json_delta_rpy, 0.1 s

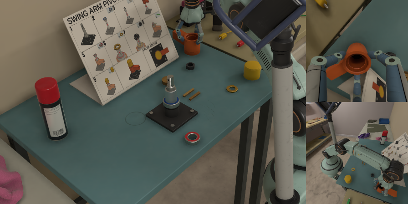R 597 -184 68, -1 -1 -100, -27 96 0, 61, tips 0 -38 146, 33 19 146, -34 20 146. Base. Camera -506 1112 1104, 56 -53 -63, -72 -70 -5

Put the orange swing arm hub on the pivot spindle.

{"arm": {"position": {"x": -0.9, "y": 0.8, "z": 7.1}, "rotation": {"roll": 0.0, "pitch": 0.0, "yaw": -0.3}, "grip": 0.32}}
